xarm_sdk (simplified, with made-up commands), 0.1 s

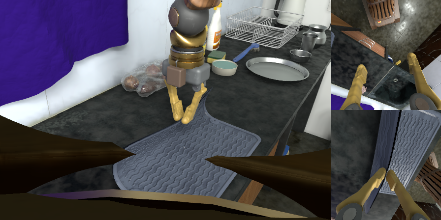R 247 -564 102, -2 4 -100, -65 76 4, 4. L 429 -43 285, 0 0 -100, 0 100 0, 100. Camera 423 -61 435, -22 -83 -52, -97 23 4
right.set_servo_cartesian([246.6, -564.5, 101.7, 177.7, 0.7, -139.4])
right.set_gripper_position(30)
left.set_servo_cartesian([428.7, -43.0, 284.6, 179.7, -0.1, -179.9])
left.set_gripper_position(850)

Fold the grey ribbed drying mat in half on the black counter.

right.set_servo_cartesian([202.8, -513.2, 87.8, 176.7, 0.7, -139.4])
right.set_gripper_position(52)
left.set_servo_cartesian([428.6, -43.0, 284.6, 179.9, 0.1, -179.9])
